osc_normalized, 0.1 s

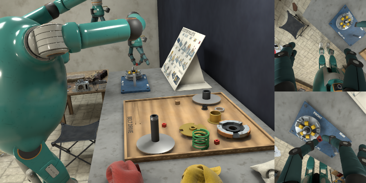R 564 -60 119, 0 2 -100, 4 -100 -2, 53, tips 0 -13 146, 12 11 146, -12 103 128. L 488 148 284, 0 0 -100, 0 -100 0, 126, tips 0 75 145, 12 -74 147, -12 -74 147. Base. Camera -317 -1100 441, 60 72 -34, 75 -66 -7

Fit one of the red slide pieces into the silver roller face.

[0.061, 0.099, -0.003, 0.000, 0.000, -0.028, 0.18, 0.000, 0.000, 0.000, 0.000, 0.000, 0.000, 0.000, 0.000, 0.000, 0.000, 0.000, 0.000, 0.000, 0.000, 0.000, -1.00, 0.000, 0.000, 0.000, 0.000, 0.000, 0.000, 0.000, 0.000, 0.000, 0.000, 0.000, 0.000]
